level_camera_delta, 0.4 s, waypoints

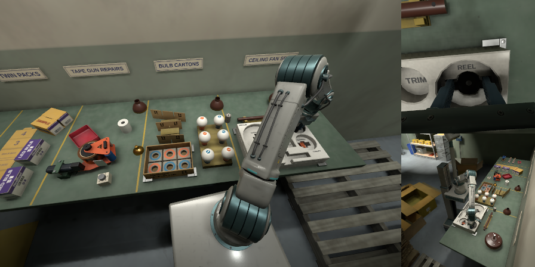R 499 627 527, -1 100 1, 99 1 12, 48. Base. Camera 669, 0 79 62, 100 0 0

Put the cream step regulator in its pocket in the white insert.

R480430500500500500500 B500500500
